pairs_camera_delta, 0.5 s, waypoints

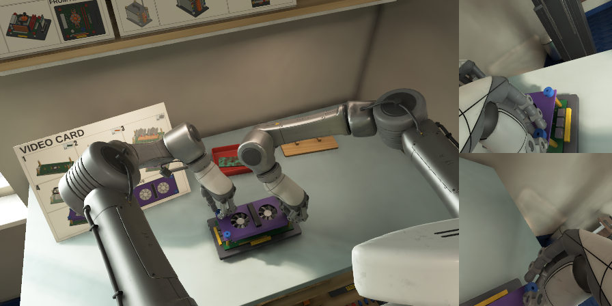R 168 168 986, 4 70 72, 81 40 -43, 11, tips 16 36 134, 26 64 135, 6 64 134, -11 46 60. L -31 161 1001, 4 70 72, -81 -40 43, 10, tips 16 -38 134, 26 -64 135, 6 -64 134, -11 -47 60. Base. Camera 1734, -3 -70 -72

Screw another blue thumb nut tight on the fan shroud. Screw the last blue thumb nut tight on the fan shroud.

R: position x=+1 y=+0 z=+0 rotation rx=-0.8 ry=-14.1 rz=-13.8 grip=+11 thumb thumb_x=-1 thumb_y=-6 thumb_z=+0 index index_x=+0 index_y=+6 index_z=+0 middle middle_x=+0 middle_y=+5 middle_z=+0 ring ring_x=+0 ring_y=-1 ring_z=+5 | L: position x=+1 y=+0 z=-2 rotation rx=-0.8 ry=-13.7 rz=-13.8 grip=+13 thumb thumb_x=-1 thumb_y=+7 thumb_z=-1 index index_x=+0 index_y=-6 index_z=+0 middle middle_x=+0 middle_y=-7 middle_z=+0 ring ring_x=+0 ring_y=+3 ring_z=+5 | base forward=+0 left=+0 turn_left=+0.0
